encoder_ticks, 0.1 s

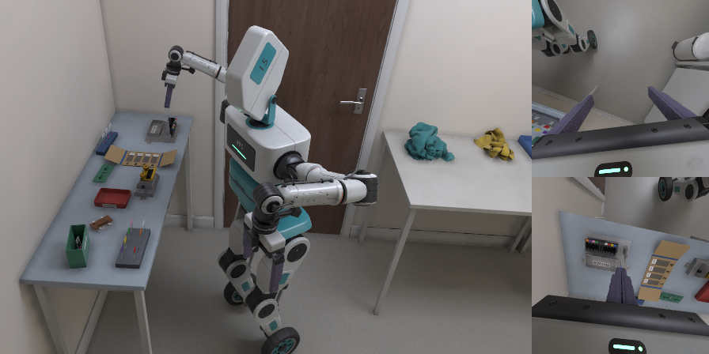R joints 97 127 -75 94 88 -99 -3, 151 -698 202, 18 -10 -98, 50 87 1, 0. L joints 5 118 7 95 119 -99 8, 351 489 312, 0 0 -100, 0 100 0, 128. Torso joints 381. Base. Camera 837 1172 1262, -46 -66 -60, -85 52 7
3150,3488,1194,3118,3053,923,2009,0,2106,3391,2132,3132,3406,921,2141,128,381,0,0,2048

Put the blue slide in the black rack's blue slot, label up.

3154,3493,1157,3083,3035,960,1995,0,2106,3391,2132,3132,3407,921,2141,128,381,0,0,2048
